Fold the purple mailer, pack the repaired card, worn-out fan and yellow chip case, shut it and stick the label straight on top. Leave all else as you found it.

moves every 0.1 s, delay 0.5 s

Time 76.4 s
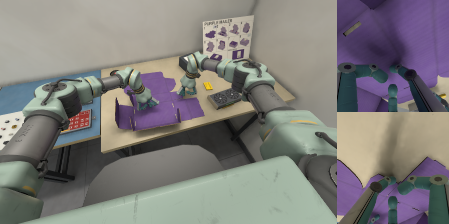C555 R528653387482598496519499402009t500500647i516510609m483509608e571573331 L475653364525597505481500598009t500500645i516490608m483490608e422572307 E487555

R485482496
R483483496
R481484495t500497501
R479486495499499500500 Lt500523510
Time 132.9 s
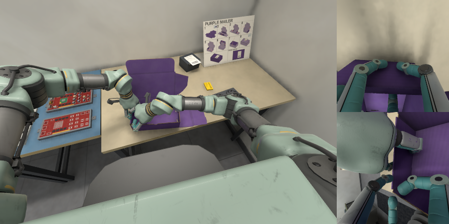C555 R457635330430570515561569461014t500493649i517510608m483509608e569599319 L454649349500600500438500578022t500518644i520489646m487492647e409557304 E487555

Rt500516492 L500497499i497496499
Rt500516491
Rt500517491
Rt500517490
hold
Rt500517490
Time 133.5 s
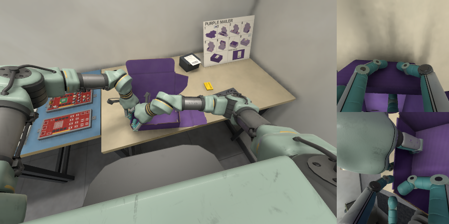C555 R457635330430569515560570462012t500496649i517510608m483509608e569599320 L454649349500600500438500578020t500518644i520488647m488493646e410557304 E487555

hold
Rt500517489
Rt500518489 Li500501500m509506497
Lm516510490
Li500503500
Li500502499
hold
Li499499500
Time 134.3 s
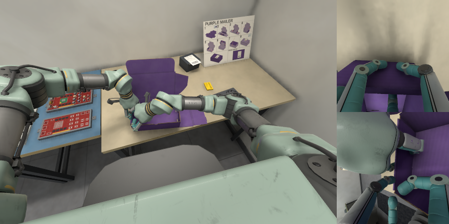C555 R457634330429569515560570462010t500499647i517510608m483509608e569599320 L454649349500600500438500578020t500517643i519487647m489493646e410557304 E487555

hold
hold
hold
hold
R507513498 L499499499
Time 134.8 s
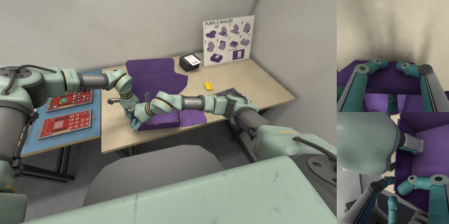C555 R457634330429569515560570462010t500500647i517510608m483509608e568599320 L454649349500600500438500578018t500517643i520490647m490494646e410557304 E487555

R509516498t500516489 L499500499
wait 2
Rt500519488
Rt500520488
Rt500521487
R507514499
R507515499t500522487 L499500499
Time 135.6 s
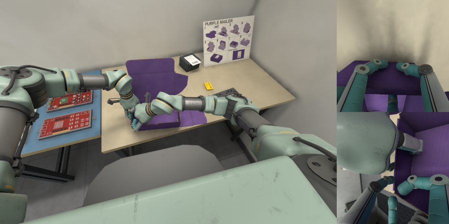C555 R457635331429569515560571462011t500497648i517510608m483509608e569600320 L454649349500600501438500578018t500517643i520489647m490494646e410557304 E487555

R508517499t500522486 L499502499
R509518500t500523486 L499503499
R510519500 L499505499
R510521500t500524485 L499506499
R510522500t500525484 L499507499
R510522500t500527483 L499507499
Rt500528482 Li500499500
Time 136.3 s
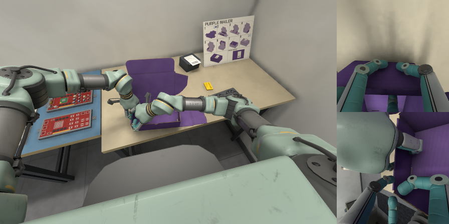C555 R457635331429568516560571463012t500497648i517510608m483509608e569600320 L454649349500600501438500578017t500517643i520489647m491494646e410557305 E487555

Li500498500
R509522501t500529481 L499506499i500497500
Rt500530480
Li499497500
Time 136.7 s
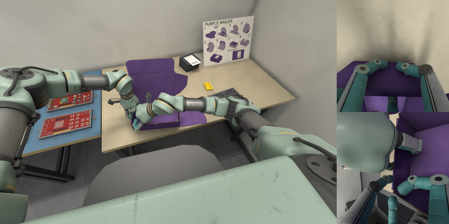C555 R458635331428568516559572463013t500495649i517510608m483509608e570601320 L454650350501600501437499578017t500517643i520489647m491494645e410558305 E487555

Rt500530479 Li498497500
R510524500 L499507499
R511526501 L499508499
R513528501t500531478 L499509499
R513529501e505504496 L499510499
R513529501e505503497
Rt500532477 L499510499
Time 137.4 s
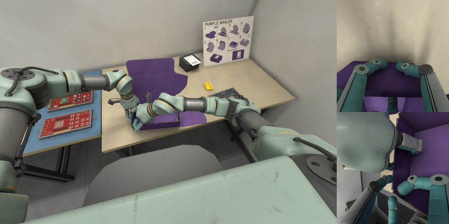C555 R458635332428567516559572463013t500495649i517510608m483509608e570601320 L454650350501600501437499578017t500517642i520488647m491494645e410558306 E487555

hold
hold
Li499501500m499500498
Rt500533476 Li499502500m492496499
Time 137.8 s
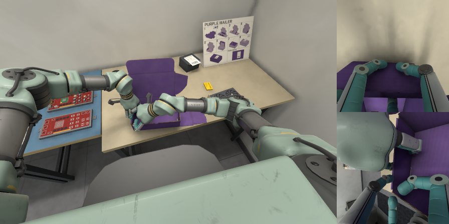C555 R458636332427566516558573464014t500494650i517510608m483509608e571601320 L454651351501600502437499578017t500516642i520488647m492494644e410559306 E487555

Lm492496499
Lm493495499
R512528501t500534475 Lm493495499
Rt500534475 Li500499500m495496500
Lm500499502
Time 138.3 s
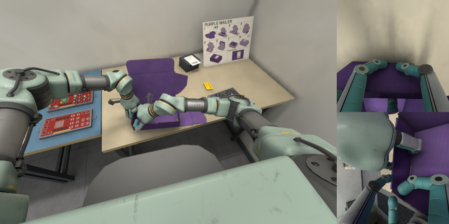C555 R458636332427566516558573464015t500493650i517510608m483509608e571601320 L454651351501600502437499578018t500516642i520488647m491493644e410559306 E487555

Rt500534476 Lm508504502
Lm508504502
Lm508505501
Lm509506499
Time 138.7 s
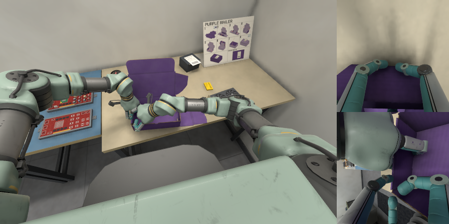C555 R459636331427566516558573464014t500493649i517510608m483509608e572601320 L453653350500600501438500578023t500515642i519490647m482488643e411560306 E487555

Rt500533476 Lm509506497
Lm506505496
Lm500502497
R511526501 L501497500
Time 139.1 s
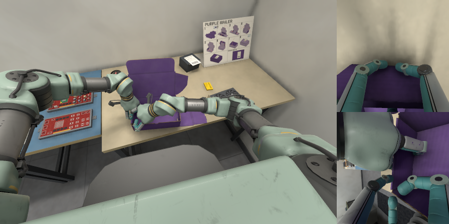C555 R459636332427566516558573464014t500493649i517510608m483509608e572601320 L453653350500600501438500578022t500515642i519489647m484488645e411560306 E487555

R510522501t500533477 L501493500
R508518501 L501489501m496497500
R506514500 L501486501m495494500
R503509499497501495500 L502488500m495493500
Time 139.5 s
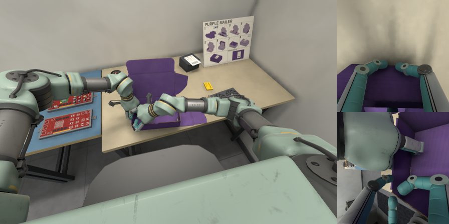C555 R459636331427566516558573464014t500493649i517510608m483509608e572601320 L454653350500600501438500578018t500515642i519489647m489492645e411560306 E487555

R501503497497498495500t500529480 L502492499
R500495495498497496500t500526480 Lm502500499
R499486494 Lm506505499
R507474495495502498500t500517485 Lm508508499
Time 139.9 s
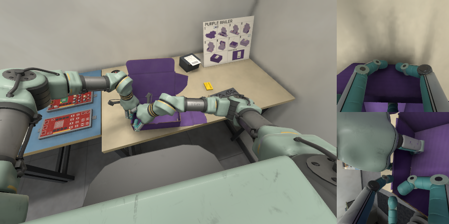C555 R458636331428567516559572463013t500495648i517510608m483509608e572600320 L453651350500600501438500578020t500515642i519489647m485491644e410559305 E487555

R522460497490508498500t500508492
R538458500481518497500t500492508 Lm505502499
R548468504471529496500t500482516 Lm503499499
R552481507463539495500t500481516
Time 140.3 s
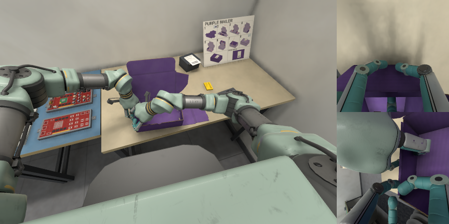C555 R457634330429570513562570463020t500515636i517510608m483509608e569598320 L454649349500600500438500578025t500515642i519489647m481484644e409557304 E487555

R552490510460545494500t500486511 Lt500501500m503498499
R550494510460548493500t500489507
R549496511462549493500e524494494
R549498511463550492500e523494494
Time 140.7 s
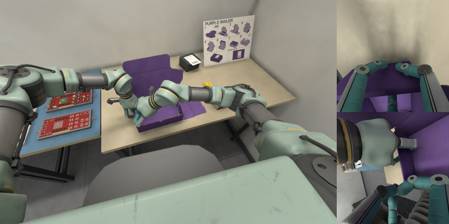C555 R465623329433573512558562447024t500522631i517510608m483509608e573592323 L454648348500600500438500578021t500515642i519489647m485490645e409556304 E487555

R549499512465551492500
R549500512467553491500t500499500
R549501513469554490500
R548502513471555489500
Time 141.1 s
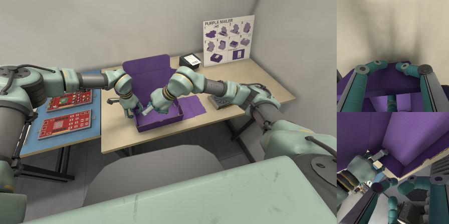C555 R482619332443582508522525406012t500503646i517510608m483509608e582590321 L453648348500600500438500578022t500516642i519489647m486488644e409556304 E487555

R548502514472555489500
R548503514474556489500 L499499499
R548502514477557488500
R540502511482548489500
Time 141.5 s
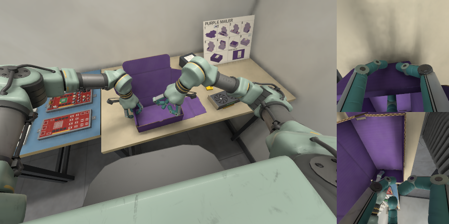C555 R499619336454589504464486408010t500500647i517510608m483509608e590588318 L454648348500600500438500578022t500516642i519489647m486488644e409556304 E487555

R524501506489530493500
hold
hold
hold
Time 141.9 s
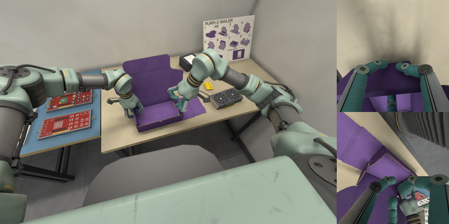C555 R516621341467594500416470455010t500500647i517510608m483509608e596587316 L453648348500600500438500578022t500516642i519489647m486488644e409556304 E487555

R499498499
hold
hold
hold
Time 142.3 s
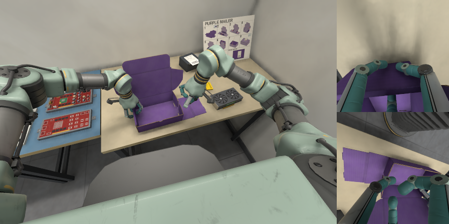C555 R524621343474596497404473491010t500500647i517510608m483509608e600585314 L453648348500600500438500578022t500516642i519489647m486488644e409556304 E487555

R499498498
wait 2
Rt500496502i500500504m499501504
Rt500476507i508505521m492505521
Rt500450508i529517537m471517537
Rt500432501i543525534m457525534
Rt500441493i546526517m454526517
Ri530517503
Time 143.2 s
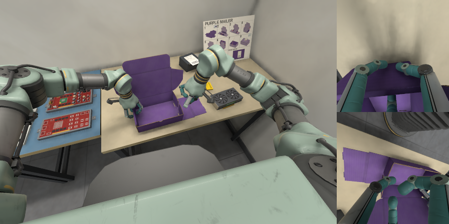C555 R524621343474596498404474491010t500500647i517510608m483509608e600585314 L453648348500600500438500578022t500516642i519489647m486488644e409556304 E487555

Rm485508498
Ri505503499m495503499
hold
Rt500505500i495498501m505498501
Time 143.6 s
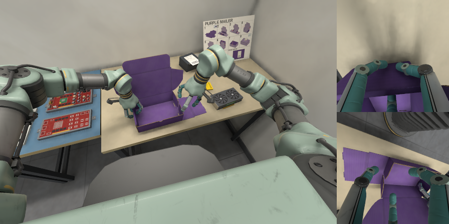C555 R524621343474596498404474491098t500442654i549528647m451528647e600585314 L453648348500600500438500578022t500516642i519489647m486488644e409556304 E487555

Rt500512503i488493504m512493504
Rt500512503i488493503m512493503
Rt500511502i489493502m511494502
Rt500508501i492495501m508495501
Rt500507500i492496500m508496500
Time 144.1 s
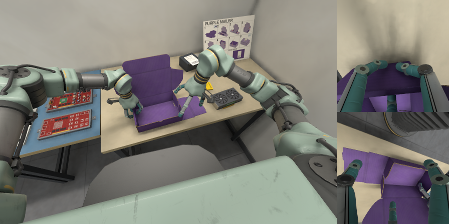C555 R524621343474596497404474491142t500418647i571541646m429541647e600585314 L453648348500600500438500578022t500516642i519489647m486488644e409556304 E487555

Rt500507500i493496500m507496500
Rt500507499i493496499m506496499
Rt500508499i494496499m506496499
Rt500508498i494497498m506497498
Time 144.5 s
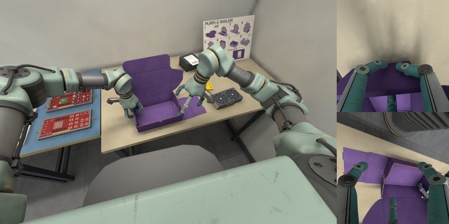C555 R524621343474596497404474491121t500431649i559534650m441534650e600585314 L453648348500600500438500578022t500516642i519489647m486488644e409556304 E487555

Rt500509498i494497498m506497498
Rt500507498i494497498m506497498
hold
hold
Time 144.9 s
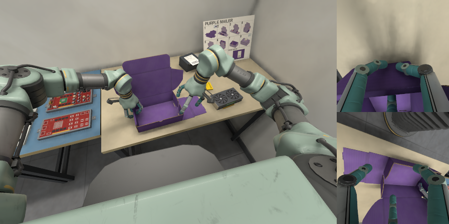C555 R524621343474596497404474491101t500441650i550529650m450529650e600585314 L453648348500600500438500578022t500516642i519489647m486488644e409556304 E487555

R498505512500496499500t500501500
R496511525500491499500 L500500499
R495516536500487499500 L500501499
R495518538501486500500 L500502499
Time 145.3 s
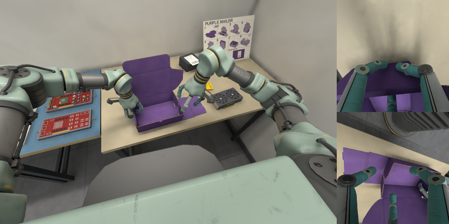C555 R524621343474596498404474491083t500451647i543525647m457525647e600585314 L453648348500600500438500578022t500516642i519489647m486488644e409556304 E487555

R495523534501488500500
R496526527501491500500 L500502498
R497521516
hold
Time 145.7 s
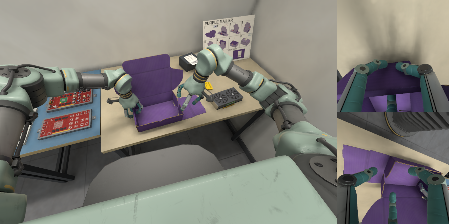C555 R524623347474597496404474487078t500453647i541524647m459524647e598585316 L453648349500600500438500578022t500516642i519489647m486488644e409556304 E487555

hold
R500499499
hold
hold
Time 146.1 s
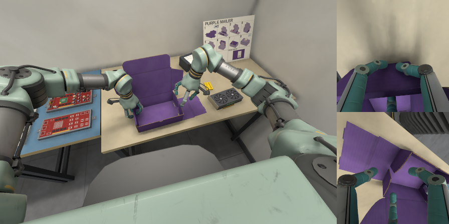C555 R523630359475597493407474473078t500453647i541524647m459524647e592585319 L453649349500600501437500578022t500516642i519489647m486487644e409557304 E487555

R500504499
R500508499
R500511499
R500510499
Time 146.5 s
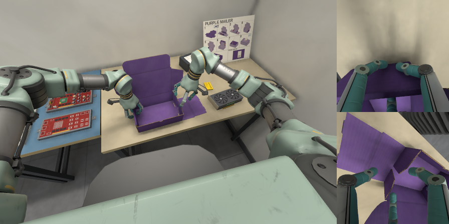C555 R522633361475597493408474472078t500453647i541524647m459524647e590586320 L453649348500600501437500578022t500516642i519489647m486487644e409557304 E487555

R500508499
Ri499497500m500498500
R500507498i498495501 L500499499503496501500
Ri498493501m499495501 L500499499506492502500
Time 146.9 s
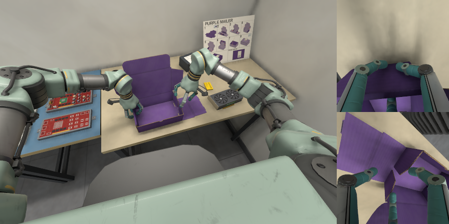C555 R522635361475597493408474472078t500453647i541524647m459524647e590586319 L453649348500600500437500578022t500516642i519489647m486487644e409557304 E487555

Ri499492501m498494501 L500499498509489503500e496495498
Ri501494501m496493502 L500498498510488502500
L500498498
hold
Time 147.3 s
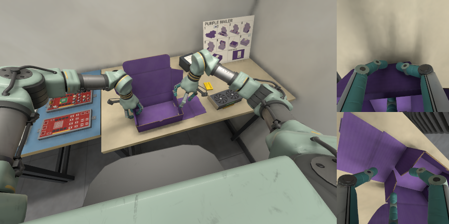C555 R522636362474596493408473472078t500453647i541525646m460525646e590587320 L453649349500600501437500578022t500517642i519489647m486488644e409557304 E487555

hold
hold
hold
hold
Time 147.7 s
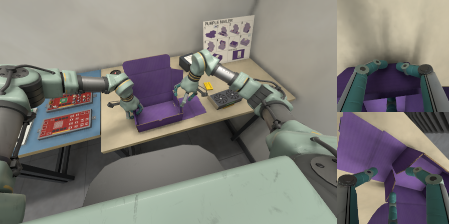C555 R522636362474596494408473471074t500453647i538518647m460522646e590587319 L454649349497599510429491570022t500517642i519489647m487487644e408556304 E487555

hold
L499500500500500501500
hold
hold
L499499499
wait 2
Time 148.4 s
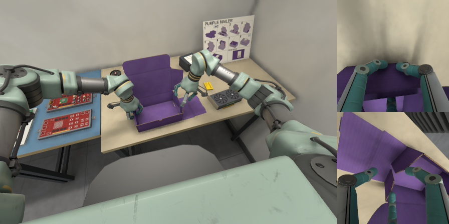C555 R522636362474596494408473471073t500453647i538517647m460521647e590587319 L454649349497599512427490568022t500516642i519489647m487487644e407556304 E487555

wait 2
Ri493502500m509498500
Ri488504499m513497500
Ri484504498
Ri485502497
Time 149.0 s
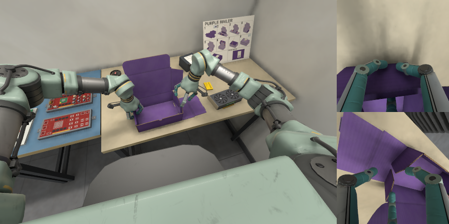C555 R522636362474596494408473471073t500453647i538517647m460521647e590587319 L453649349496599512427489568022t500516642i519489647m487486644e408556304 E487555

Ri492498499m506497500 L499499499
Ri505497501m507497500
Ri510497502m508497499
Ri510498501m508497499
hold
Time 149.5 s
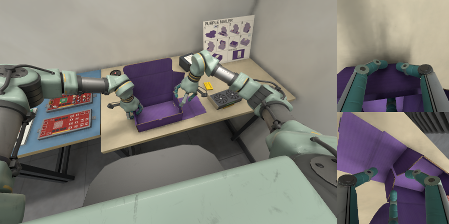C555 R522637361474596494408473472065t500453647i529522646m469521646e590588319 L453649349496599511427489568022t500516642i519489647m487486644e408556304 E487555

Ri508500501
Ri512501502
Ri516501502
R499500498500499499500i511501501
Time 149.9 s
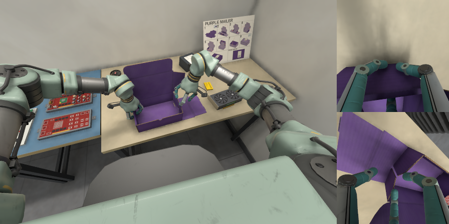C555 R522637361474596494408474472060t500453647i526519646m473521646e590588319 L453649348496599512427489568022t500516642i519489647m487486644e408555303 E487555

Ri499501500
Ri491500499
hold
hold
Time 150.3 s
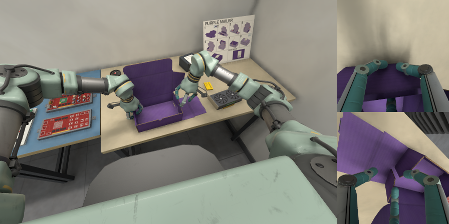C555 R523637361475597493408474472059t500453647i532518646m479519645e590588319 L453649348496599511427489568022t500516642i519489647m487486644e408555303 E487555

hold
Li497502500m498505503
Lm509511497
Lm510511495
